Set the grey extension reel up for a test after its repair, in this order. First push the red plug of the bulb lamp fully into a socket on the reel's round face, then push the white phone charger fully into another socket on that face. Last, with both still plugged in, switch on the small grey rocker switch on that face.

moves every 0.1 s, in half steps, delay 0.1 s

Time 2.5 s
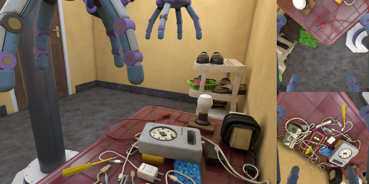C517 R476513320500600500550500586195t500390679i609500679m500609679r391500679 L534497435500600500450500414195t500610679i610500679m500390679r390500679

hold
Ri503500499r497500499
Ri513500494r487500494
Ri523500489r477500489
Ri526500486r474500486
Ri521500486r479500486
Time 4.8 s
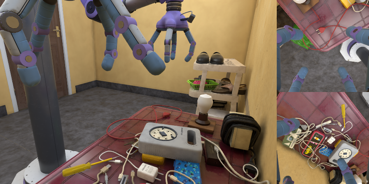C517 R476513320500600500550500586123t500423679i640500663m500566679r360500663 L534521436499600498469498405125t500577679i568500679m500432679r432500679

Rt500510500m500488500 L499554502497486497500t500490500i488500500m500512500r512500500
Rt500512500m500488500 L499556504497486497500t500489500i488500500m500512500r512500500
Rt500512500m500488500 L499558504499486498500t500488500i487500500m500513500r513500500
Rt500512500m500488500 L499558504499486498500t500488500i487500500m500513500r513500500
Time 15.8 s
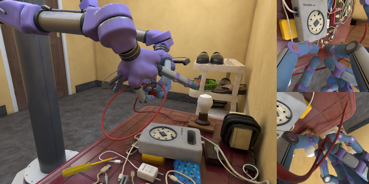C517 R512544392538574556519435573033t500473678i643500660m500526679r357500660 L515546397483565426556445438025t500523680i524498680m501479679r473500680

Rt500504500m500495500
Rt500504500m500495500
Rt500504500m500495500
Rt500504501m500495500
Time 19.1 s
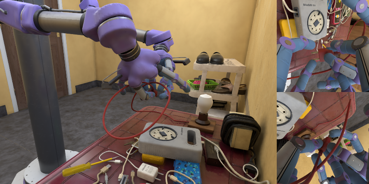C517 R512544392538574556519435573006t500487678i617500676m500512678r383500676 L515546397482565426556445438053t500537679i537500679m500463679r463500678

L507476527t500506500i506500500m500494500r494500500
L513468545
R501500498498498499500 L519466555
R502504492489488495500 L525470560
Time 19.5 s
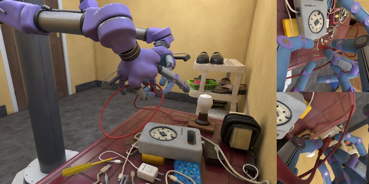C517 R512544392538574556519435573006t500487678i615500677m500512678r384500677 L516542402483565426556445438063t500542679i541500679m500459679r459500678

R504510486478476490500t500531477 L529476555
R508516479468464487500 L525486546
R507516475463456484500 L520492532
R507518473459450483500 L512498518
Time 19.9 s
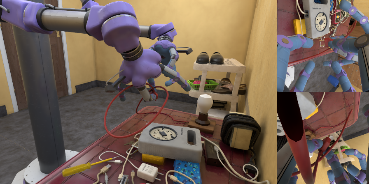C517 R513547389534579551502445583006t500487678i615500677m500513678r384500677 L521537414483565426556445438065t500542679i543500679m500458679r457500678

R506522470457448484500
R508522469457446484500
R506520470457446484500
R505518472458448485500
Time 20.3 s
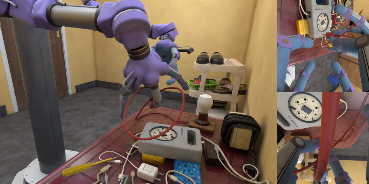C517 R514551383527588538463473589006t500487678i615500677m500513678r384500677 L523536416482565426556445438065t500542679i543500679m500458679r457500678

R505518474462450488500
R506516477468458489500
R505516483473466491500
R501520490485480496500
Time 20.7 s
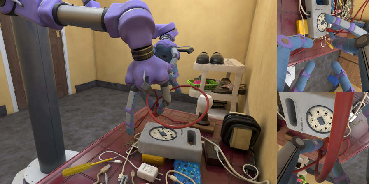C517 R516555377525594523432501573006t500487678i615500677m500513678r384500677 L523536416482565426556445438065t500542679i543500679m500458679r457500678

R501524496
R501516498
hold
hold
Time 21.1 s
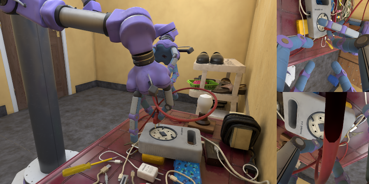C517 R516560375525595519425506566006t500487678i615500677m500513678r384500677 L523536416483565426556445438065t500542679i543500679m500458679r457500678

hold
hold
R500512500498500501500t500534473m500452455
R500524500t500536470m500449450
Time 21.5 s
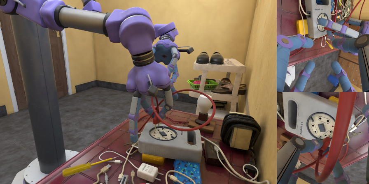C517 R516559375525595518426507567006t500487678i615500677m500513678r384500677 L523536416482565426556445438065t500542679i543500679m500458679r457500678

R500526500499502502500t500537469m500449448
R501522498
R498518499
R500516500
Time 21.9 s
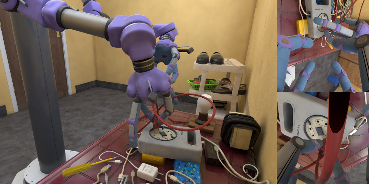C517 R516564375524595518426506567006t500487677i615500677m500512678r384500677 L523536416483565426556445438065t500542679i543500679m500458679r457500678

R500512500
R500510500
R498510501
R498510501
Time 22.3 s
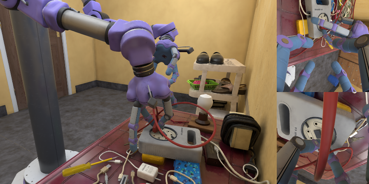C517 R516567375524595518426506567005t500487677i615500677m500512678r384500677 L523536416482565426556445438065t500542679i543500679m500458679r457500678

R496512501
R493516502
R491518502
R489522501
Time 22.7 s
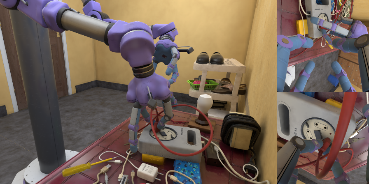C517 R516568375525595518426507567005t500487677i615500677m498512678r384500677 L523536416483565426556445438065t500542679i543500679m500458679r457500678

hold
hold
R489522503
hold
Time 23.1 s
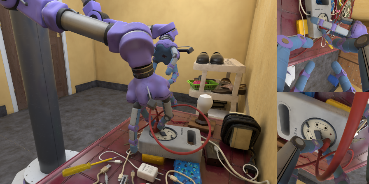C517 R516568375525595518426507567005t500487677i615500677m498512678r384500677 L523536416483565426556445438065t500542679i543500679m500458679r457500678

hold
hold
hold
R487524503
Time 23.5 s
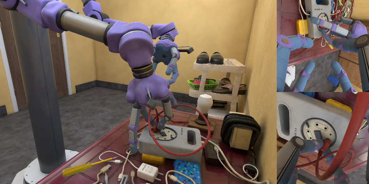C517 R516568375525595517426507567005t500488677i615500677m497512678r384500677 L523536416483565426556445438065t500542679i543500679m500458679r457500678

R484528504
R482532504
R482534506
R480534505
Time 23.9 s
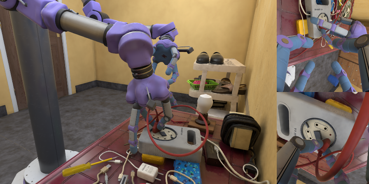C517 R516568375526595517426508567005t500488677i615500677m496512678r384500677 L523536416483565426556445438065t500542679i543500679m500458679r457500678

R480536505
hold
hold
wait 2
R487524503
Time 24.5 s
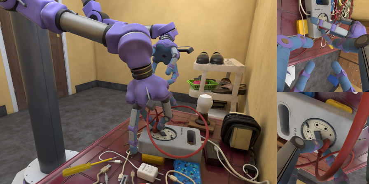C517 R516568375526595517426508567005t500487677i615500677m496512677r384500677 L523536416483565426556445438065t500542679i543500679m500458679r457500678

R491514502
R496506501
R499500502
R500494500
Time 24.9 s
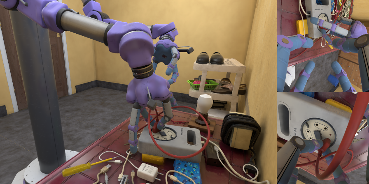C517 R516568375525595517426507567005t500487677i615500677m497512678r384500677 L523536416482565426556445438065t500542679i543500679m500458679r457500678

R500490500
R500490500
R502494501
hold
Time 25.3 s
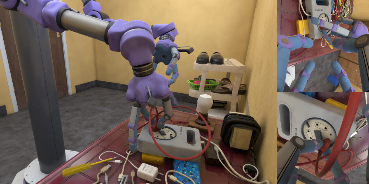C517 R515567375524595518426506567005t500487677i615500677m497512678r384500677 L523536416482565426556445438065t500542679i543500679m500458679r457500678

hold
hold
hold
hold
R500496500
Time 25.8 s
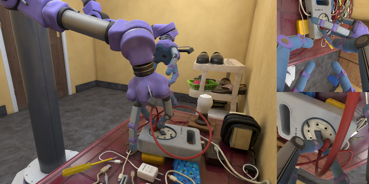C517 R516567375524596518426506567005t500487677i615500677m497512678r384500677 L523536416482565426556445438065t500542679i543500679m500458679r457500678

hold
hold
hold
R501502498
R501504498
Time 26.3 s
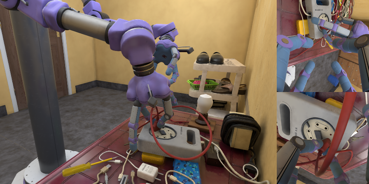C517 R516567375524596518426506567005t500487677i615500677m497512678r384500677 L523536416482565426556445438065t500542679i543500679m500458679r457500678

R501504498
R500504500t500536471i501500499m503449450
Rt500525480i508500496m503461466r492500496
Rt500502495i517500491m503491490r483500491
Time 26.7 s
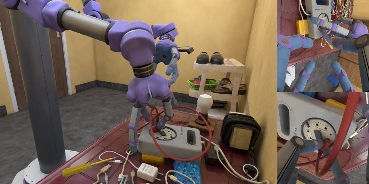C517 R516568375524595518426506567005t500487677i615500677m497512678r384500677 L523536416482565426556445438065t500542679i543500679m500458679r457500678

Rt500485501i526500484m503514500r472500482
Rt500483503i522500485m503519502
Rt500484504i514500489m502520504r488500491
Rt500494502m502515503r495500495
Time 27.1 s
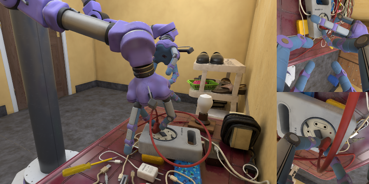C517 R516567375524595517426506567027t500475678i640500663m499522677r359500662 L523536416482565426556445438065t500542679i543500679m500458679r457500678

Rt500499500m501509501
Rt500502500m501505501r498500498
Rm501501500
Rm501499500
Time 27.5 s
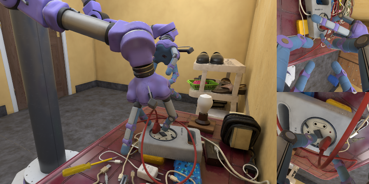C517 R516568375524595517426506567047t500469679i646500658m500537679r354500658 L523536416482565426556445438065t500542679i543500679m500458679r457500678

Rm501497500
Rm500496500
Rm500495500
Rm500495499
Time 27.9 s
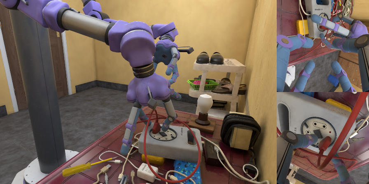C517 R516568375524595517426506567045t500470679i646500658m501535680r354500657 L523536416482565426556445438065t500542679i543500679m500458679r457500678

Rm500496499
R500502500m500496499
hold
hold
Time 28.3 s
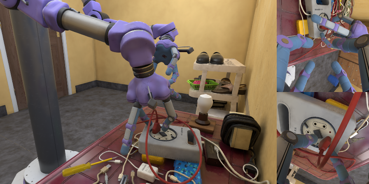C517 R516568375524595517426506567040t500470679i646500658m500531679r354500657 L523536416482565426556445438065t500542679i543500679m500458679r457500678

Rm500498499
hold
hold
hold
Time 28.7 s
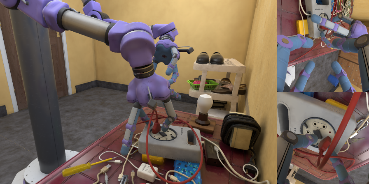C517 R516568375524595517426506567038t500470679i646500658m500529679r354500657 L523536416482565426556445438065t500542679i543500679m500458679r457500678

hold
Rm499500500
R500498500t500495499m500506500
R500488500t500490499m500513500
R500476500t500491500m501514500
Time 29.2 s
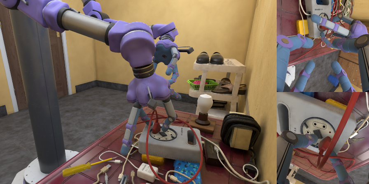C517 R516568375524595517426506567041t500469679i646500658m499530678r354500657 L523536416482565426556445438065t500542679i543500679m500458679r457500678

R498456499m501511500
R497440495m501507500
R491424487499502498500
R487412478495506495500m500501500
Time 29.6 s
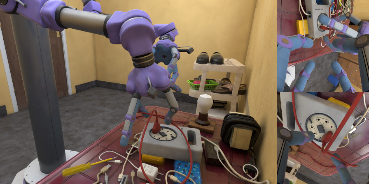C517 R515559374524595517426507567064t500461679i646500658m500544678r354500657 L523536416482565426556445438065t500542679i543500679m500458679r457500678

R476406467494510490500t500508497i498500502m500491497r502500502
R469406454491514485500t500518493i493500506m500475491r507500506
R458418439491518481500t500525487i492500506m500464483r507500506
R451428427489522479500t500518491i492500506m500473487r508500506
